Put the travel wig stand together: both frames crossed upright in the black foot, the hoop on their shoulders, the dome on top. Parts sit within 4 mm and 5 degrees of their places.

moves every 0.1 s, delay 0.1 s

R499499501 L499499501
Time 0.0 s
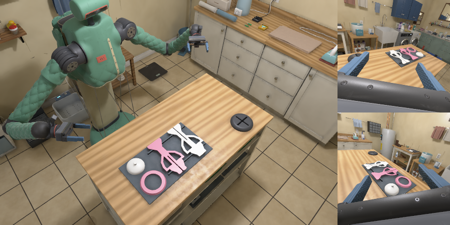C549 R403740424600509501504460409110e258802480 L553734586503513401400503497110e499816712

B502496500
B508487500
B515476500
B522464500
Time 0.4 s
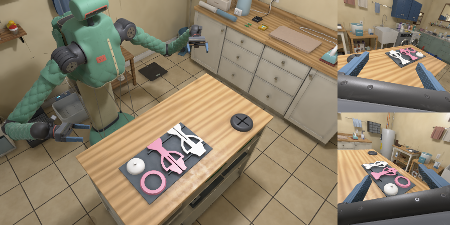C549 R403740421600509501504459409110e257802478 L552734583503513401400502497110e499816709

R498502495 B526455500
B530449501
B531448501
B531449500
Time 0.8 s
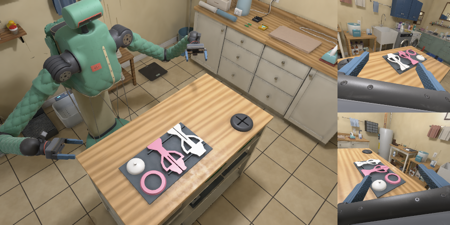C549 R399741397600509501504460408110e254802457 L548734559503513401400503497110e495816689

B528453500
B523461500
B518470500
B510484500
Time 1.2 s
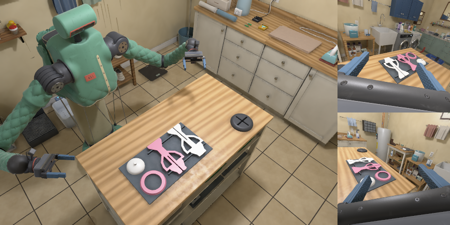C549 R394741375600509501504460408110e249802432 L543734537504513401400503497110e490816664

hold
hold
hold
hold
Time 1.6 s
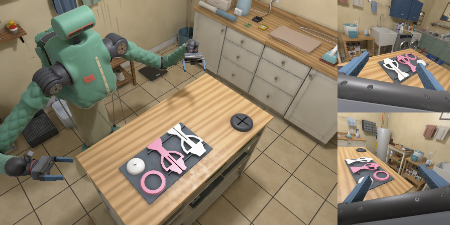C549 R394740375600509501504459409110e248802430 L543734537504513401400503497110e489817663

hold
hold
hold
hold
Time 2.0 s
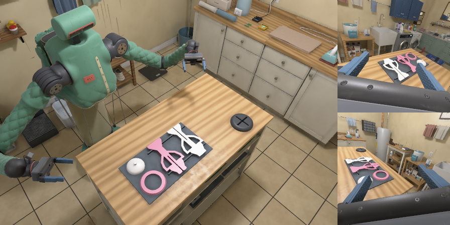C549 R394741374600509501504460409110e249802430 L543734536504513401400503497110e490816662

hold
hold
L499500496505499502468
L499501490510498504500
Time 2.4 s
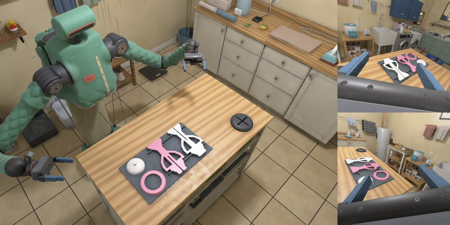C549 R394740374600509501504460409110e249802430 L543734536504516401400502496110e491814664

L498502485514497506500
L498505482516496507500
L498505480517496508500
L498506479517496508500
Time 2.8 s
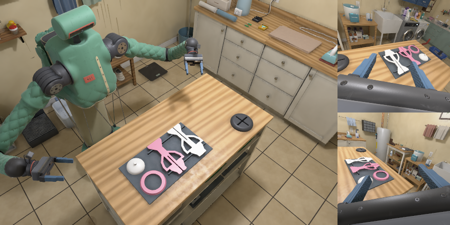C549 R394740374600509501504460409110e249802430 L543736529506535406400495492078e500800669

L497506480516496506500
L497506482514497505500
L497506483512497505500e527468486
L498507484512497505500e526491471
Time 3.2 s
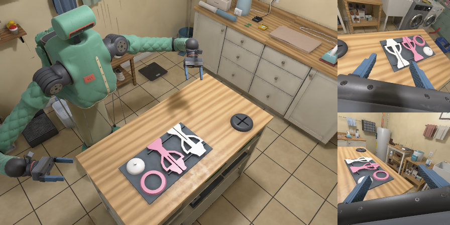C549 R394740374600509501504460409110e249802430 L542739520506555417402488485078e514776672

L497507483512497505500e526509458
L497507480512497505500e526513451
L497508476513497506500e527508447
L496510474514497507500
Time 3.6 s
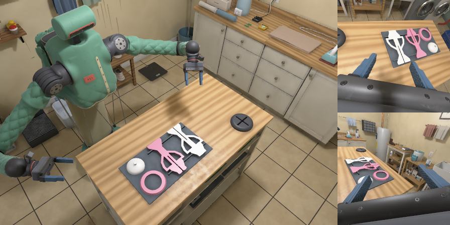C549 R395740374600509501504460409110e249802430 L541743512505570429404484477078e525775657

L495512471515497507500
L495514468517496507500
L495515465518496507500
L495516463517496507500
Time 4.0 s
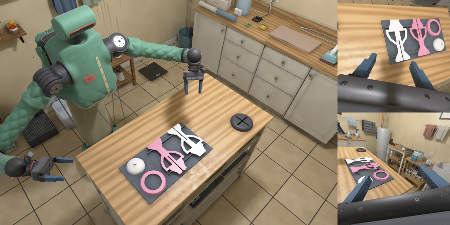C549 R394741374600509501504460409110e249802430 L540749499501585447407481468078e535775634

L494517460517496507500e519485441
L494518460517496507500e520467451
L495519459517496508500e519458454
L495520458517496508500e516458452
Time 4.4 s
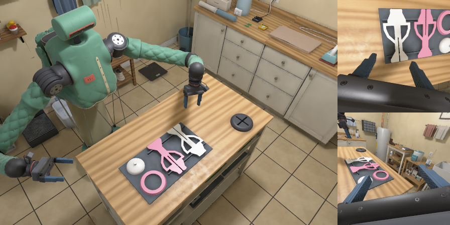C549 R394741374600509501504460409110e249802430 L537759478492596474412481457078e545763605

L495521457517496507500e513458448
L494521455516496507500e509459443
L494521455515496507500e505459443
L494521455515496507500e500464438
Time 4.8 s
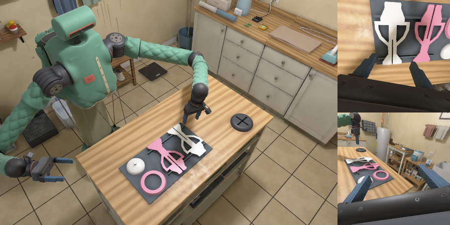C549 R394741374600509501504460409110e249802430 L534768459483598498416484448078e549745583

L495522454515496507500e495468433
L494522453515497506500e490468431
L495521455513497506500e485475429
L494521454513497506500e479481426
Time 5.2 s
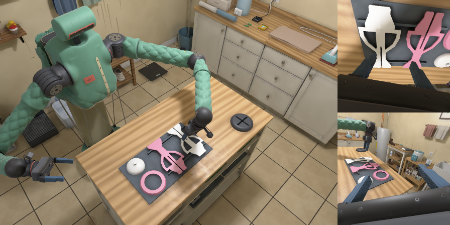C549 R394741374600509501504460408110e249802430 L532778439473594519420489440078e545732556

L494522455513497506500e473484424
L494523455513497505500e466496422
L494521454512497505500e459500418
L495520457511497504500e453508420
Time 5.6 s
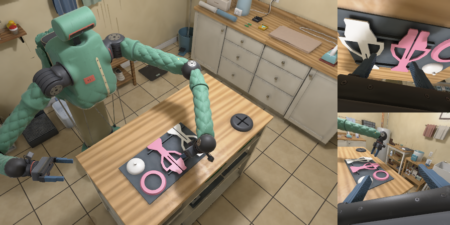C549 R394741374600509501504460409110e248802430 L529787421465587534424494436078e536728533

Re502497498 L496518462510497504500e448516424
L495517467508498504500
L496511478506499502500
L496507492
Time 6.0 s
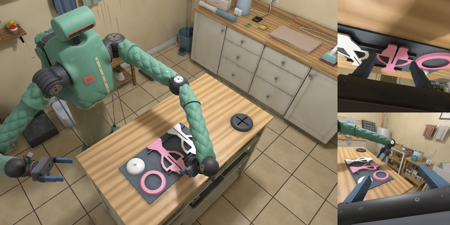C549 R394741374600509501504460409110e248802430 L528795404458579545427500432078e513733500

L498501501500500500500
hold
hold
hold
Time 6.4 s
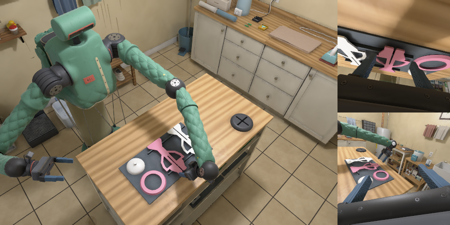C549 R394740374600509501504460409110e248802430 L527795404458579545427500432078e512733500

hold
L498498503
L498498504
hold
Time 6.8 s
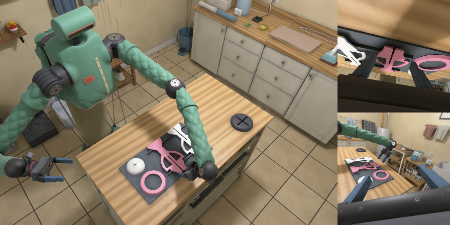C549 R394741374600509501504460409110e248802430 L527795404458579545427500432078e512733500

hold
hold
L494513507
L490527512
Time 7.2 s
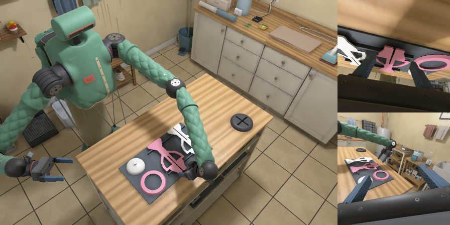C549 R394741374600509501504460409110e248802430 L526797405458579545427500432078e514734501

L491529513
L494522509500500500492
L496513505
L497506503
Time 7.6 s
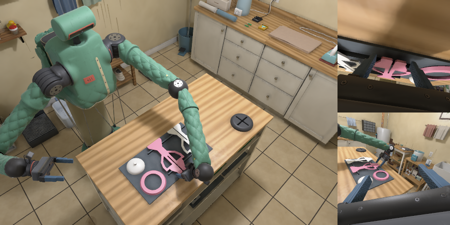C549 R394741374600509501504460409110e248802430 L524807408458579546427500432078e516739505

hold
hold
L500498502500500500460
L500498502500500500460
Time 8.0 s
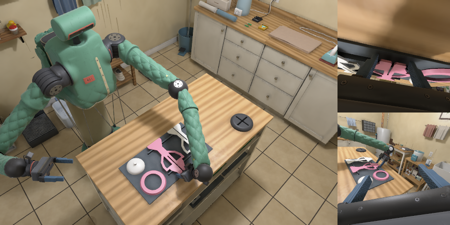C549 R394741374600509501504460409110e248802430 L523808408458579545427500432060e516740505

L499499502500500500490
L499499502500500500490
L500496502499500500490
L501483503
L506469504499500499500
